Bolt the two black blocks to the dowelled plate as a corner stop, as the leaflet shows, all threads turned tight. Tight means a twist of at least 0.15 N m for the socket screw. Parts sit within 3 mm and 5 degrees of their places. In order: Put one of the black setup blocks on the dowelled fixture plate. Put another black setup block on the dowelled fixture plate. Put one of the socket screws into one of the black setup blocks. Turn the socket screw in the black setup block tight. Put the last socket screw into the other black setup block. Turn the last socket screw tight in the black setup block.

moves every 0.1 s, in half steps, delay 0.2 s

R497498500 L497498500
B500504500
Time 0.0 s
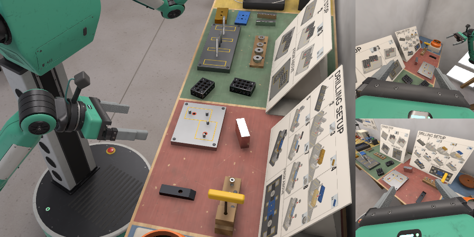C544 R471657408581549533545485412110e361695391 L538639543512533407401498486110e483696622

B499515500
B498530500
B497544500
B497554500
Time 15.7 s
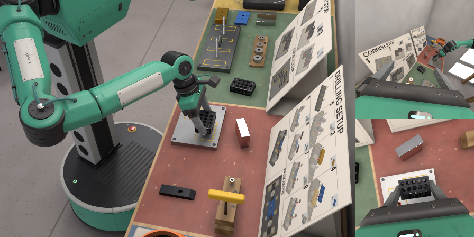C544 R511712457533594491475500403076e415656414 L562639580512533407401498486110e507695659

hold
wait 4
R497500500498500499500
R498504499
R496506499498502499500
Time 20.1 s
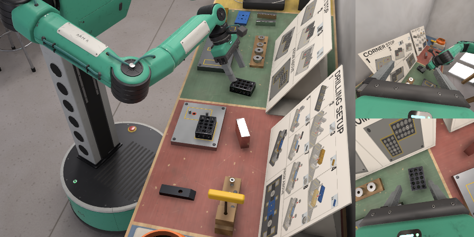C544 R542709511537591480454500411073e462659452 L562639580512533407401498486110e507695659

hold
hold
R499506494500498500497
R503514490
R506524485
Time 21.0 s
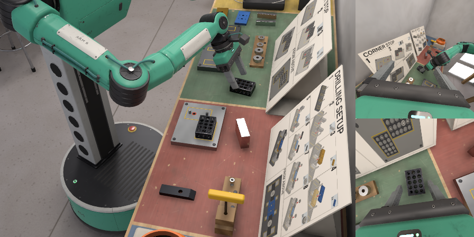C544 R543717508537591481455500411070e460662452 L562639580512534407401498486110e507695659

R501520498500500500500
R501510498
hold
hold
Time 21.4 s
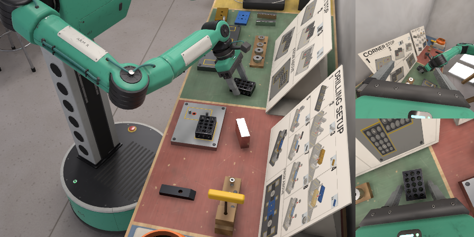C544 R544722507537591481455500411070e460665452 L562639580512534407401498486110e507695659

R497496500500500500460
R497496500500500500460
R497498500501500498460
R497498500501500498460
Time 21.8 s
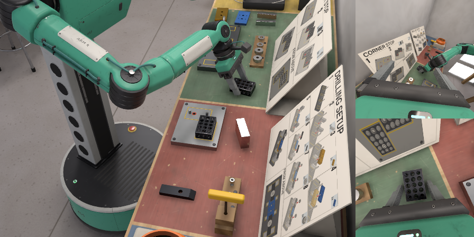C544 R544721507537591481455500411050e460664452 L562639580512533407401498486110e507695659

R497498500500500500490
R497498500500500500490
R497498500500500500490
hold
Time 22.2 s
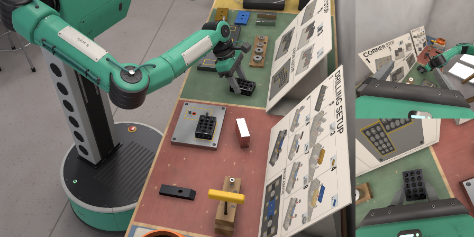C544 R544721507537591481455500411050e460665452 L562639580512533407401498486110e507695659

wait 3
R497486498
R495472497
R487446491500498497500
R472428480498496499500
R449432461500492500500
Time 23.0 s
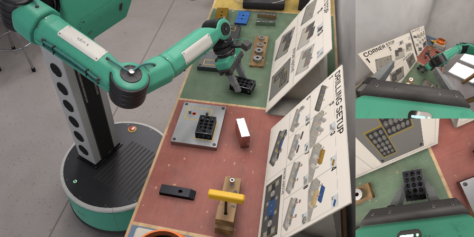C544 R544716507538591481456500410050e460662451 L563639580512533407401498486110e507695659

R427452443500490500500
R415470433500488500500
R414476431499486502500
R414482431499486502500
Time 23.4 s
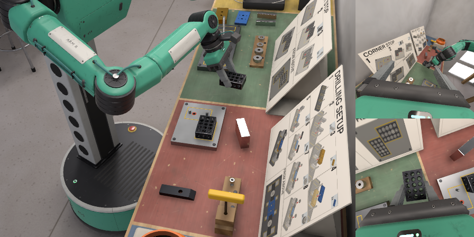C544 R530706496539591484462500407050e449658436 L562639580512533407401498486110e507695659

R414486434499488502500e412484430
R418490437500488503500e410482436
R424494441500488503500e414488449
R444506455500492500500e431500466
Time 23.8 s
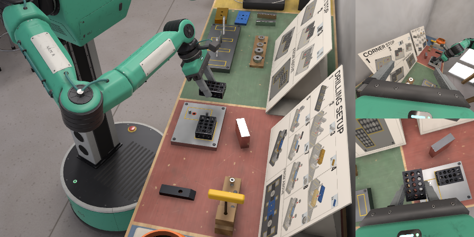C544 R513703483539591488471500404050e431654421 L562639580512533407401498486110e507696659

R463516473500496500500e455504480
R479520488e479506492
R493516495
R498510499
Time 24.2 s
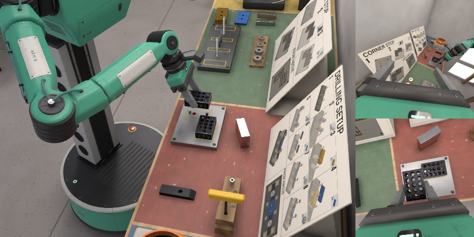C544 R505706476539592490475500403050e420655415 L562639580512534407401498486110e507696659

R497506500
R494502501
R496500499
hold
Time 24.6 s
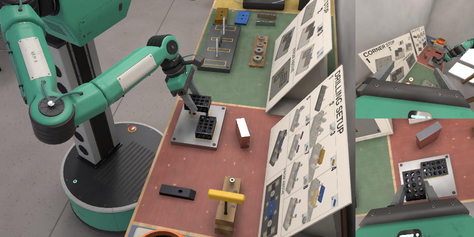C544 R505709476539592490475500403050e420656415 L562639580512534407401498486110e507696659

hold
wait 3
R497500500500498497500
R496506502
R496514502
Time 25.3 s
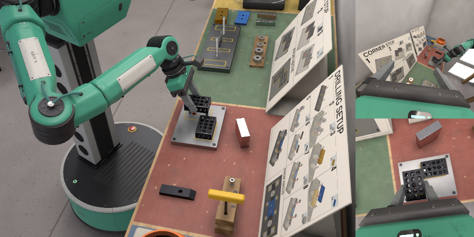C544 R505709476539592490475500403050e420656415 L562639580512534407401498486110e507696659

R497518500
R497516500
R497512500
R497510500
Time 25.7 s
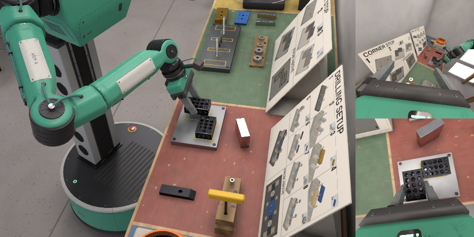C544 R505713476539591490476500403050e419659416 L562639580512534407401498486110e507696659

R498510499
R496512499
R497510500
R496504502
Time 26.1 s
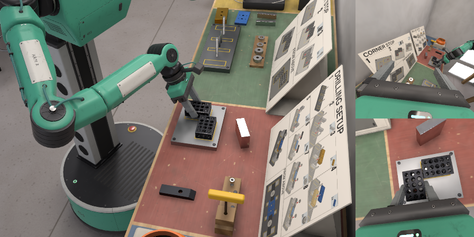C544 R505716476540591490476500403050e419660416 L562639580512534407401498486110e507696659

R494500501
hold
hold
R497500500500498503514
hold
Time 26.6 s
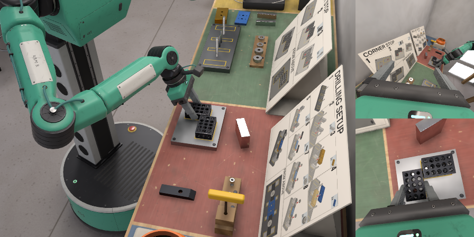C544 R505717476540591490476500403050e418661416 L562639580512533407401498486110e507696659

R497498500
R496494499
R496484499
R494470498
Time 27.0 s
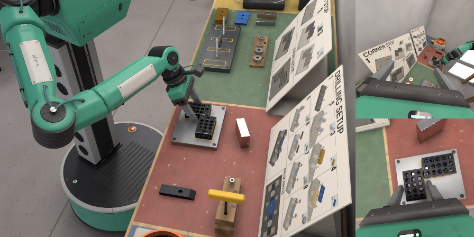C544 R505717476539592490476500403064e419661416 L562639580512533407401498486110e507696659

R494448488499498502500
R498434472498494503500e494450484
R508450440496488512500
R522474407497482518500
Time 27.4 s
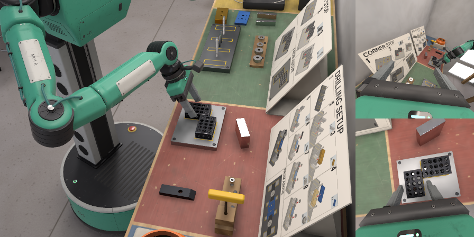C544 R504709474538592490478499403064e418655414 L562639580512533407401498486110e507695659

R529488393496478519500
R530488392496478519500
R528488395497478518500
R528488395499478519462
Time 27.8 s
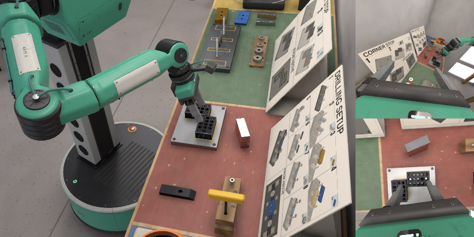C544 R509703455529596493491495400064e416646411 L562639580512534407401498486110e507695659

R528488395499478519500
R530488396499478519500
R529488393500476517500
R528490395500476517500
